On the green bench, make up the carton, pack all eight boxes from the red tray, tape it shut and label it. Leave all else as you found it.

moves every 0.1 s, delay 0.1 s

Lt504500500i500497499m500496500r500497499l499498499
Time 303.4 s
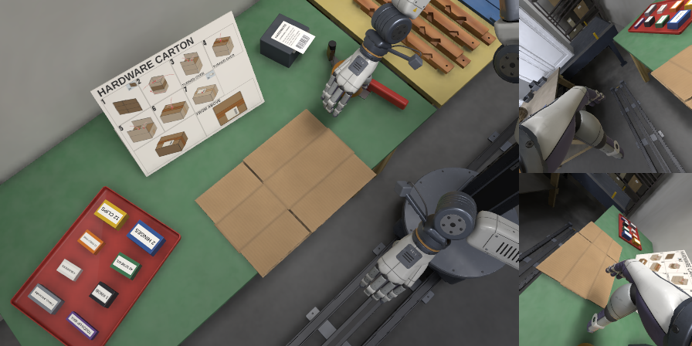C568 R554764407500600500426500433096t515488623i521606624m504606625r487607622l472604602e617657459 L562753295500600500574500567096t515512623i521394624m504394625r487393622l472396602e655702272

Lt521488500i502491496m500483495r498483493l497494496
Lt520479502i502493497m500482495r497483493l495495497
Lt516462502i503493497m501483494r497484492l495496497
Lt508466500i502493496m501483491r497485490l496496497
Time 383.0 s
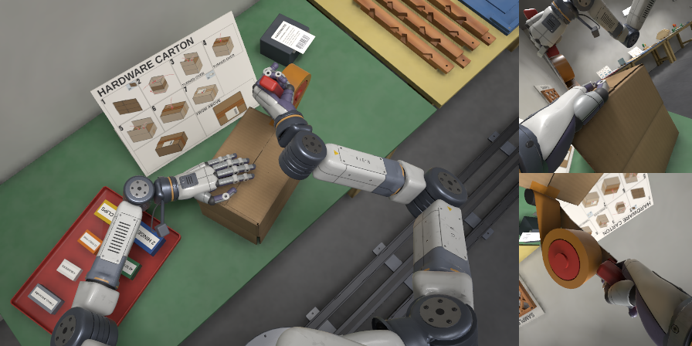C568 R508704391530488595413538532000t524573595i522574624m507532570r491530566l482520568e587731329 L475774347559580510425558468030t549405572i526365606m503356612r483362604l461380589e409739260

R483506479500501500500l500498495
R481507476500500500500
R481510476499500499500l500499494
R482511478501501498500
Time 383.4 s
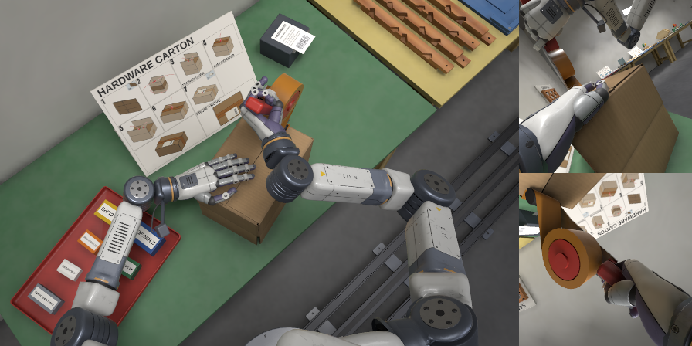C568 R502703381529478593415540536000t524573595i522573624m507532570r491530566l481519567e582733329 L475774346559580510425558468030t548405572i526365606m503356612r483362604l460380589e409739260

R483511479502501498500l500499495
R483511480503500498500
R487510485501500499500 L499511500
R493508495499500500500 L498499499
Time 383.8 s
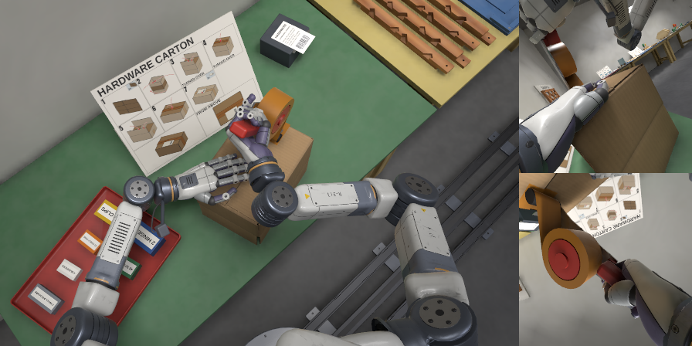C568 R495704369528468591418541539000t524573595i522573624m507532570r491530566l480520565e575736328 L475774346559580510425558468030t549405572i526365606m503356612r483362604l460380589e409739260

L490492504
R498507502 L477490513t497498498i499498498m503494493
L467495520m502494494r499502502
L468504521m501494493r500501501
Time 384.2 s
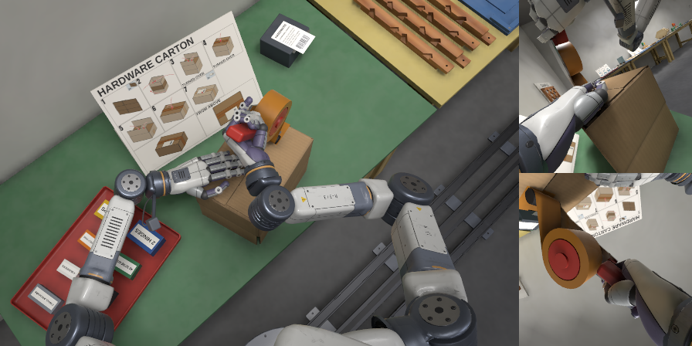C568 R494704369528468591418541540000t524573595i522573624m507532570r491530566l480520565e573737328 L468770349557582508424556467029t545404572i526364605m505357612r484368609l462386595e408737261

L478514516m499500499
L490523509500500500500m499501501e512499512
L497524504
Lt498500499
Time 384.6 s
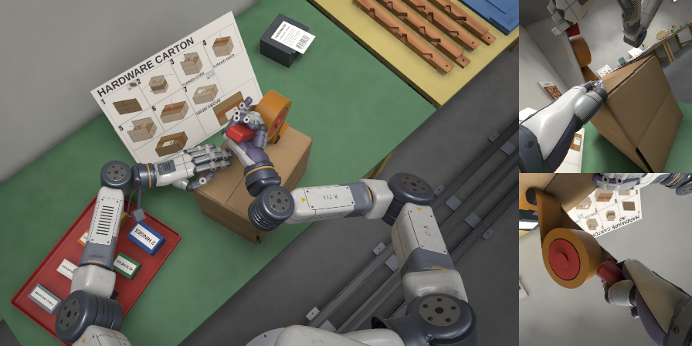C568 R494704368527467590418541540000t524573595i522574624m507532570r491530566l480520565e573737328 L461774354559581508425558468029t544403570i525363604m505354609r488361604l462386595e412734267

L499518501t498500499
Lm499502501r497507506
Lm499503502
R499508505 Lm499504503
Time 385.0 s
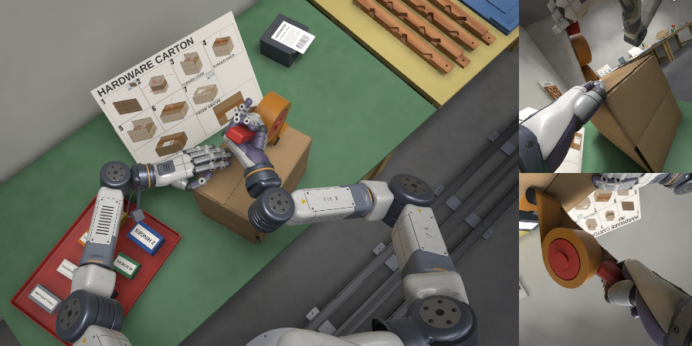C568 R494704368528468591418541540000t524573594i522574624m507532570r491530566l480520565e573737328 L460774354558581508425557468029t542403569i525363604m504354608r488360603l462386595e413734268

R498509505497500500500 Lm499504504
R493510504496498498500
R487512501495496495500
R485512493
R485511485
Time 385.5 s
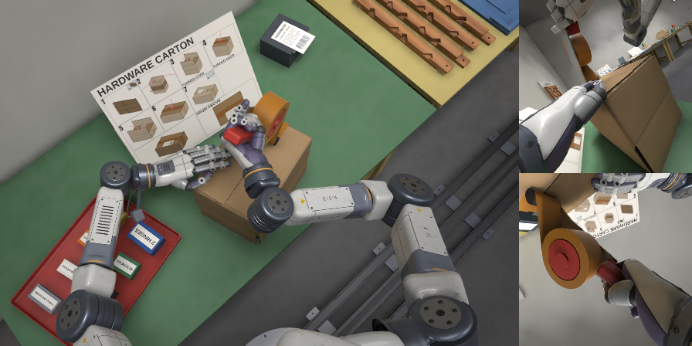C568 R492704367524468592418544537000t524573595i522574624m507532570r491530566l480520565e572737328 L461774354558581508425557468029t542402569i525363604m504354609r488360603l462386595e413734268

R485510482497500500500
R484511481498500500500
R483511479498500500500
R481511476498500500500
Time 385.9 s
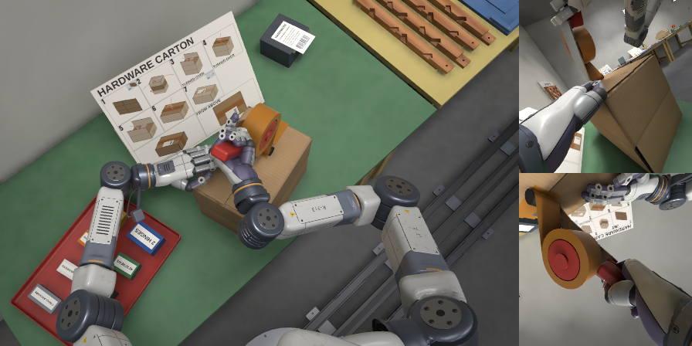C568 R486705359522466591419546537000t524573595i522573624m507532570r491530566l480520565e565739327 L461774354558581508425558468029t541402569i525363604m504354609r488360603l462386595e413734268

R479511474498500500500
R478511473498500500500
R478510472499500501500
R479510472499500500500e469505489
